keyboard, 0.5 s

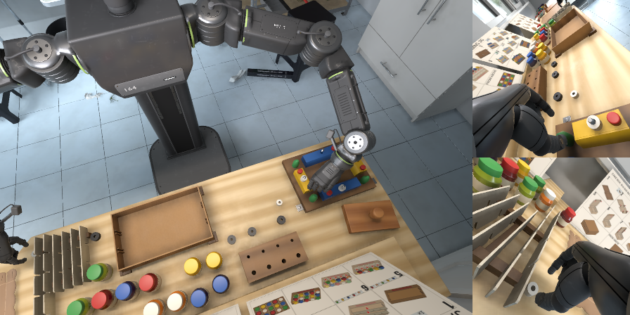R -678 828 76, 0 100 0, 23 0 -97, 20, tips 13 17 105, 13 61 105, 5 37 63, -9 34 55, -18 33 50. L 251 770 282, 0 100 -1, 75 0 66, 19, tips 13 -17 104, 13 -62 105, 5 -36 62, -8 -34 56, -18 -33 50. Base. Camera 845, -1 90 44, 100 1 0

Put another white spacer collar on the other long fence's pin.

R> f33 x1
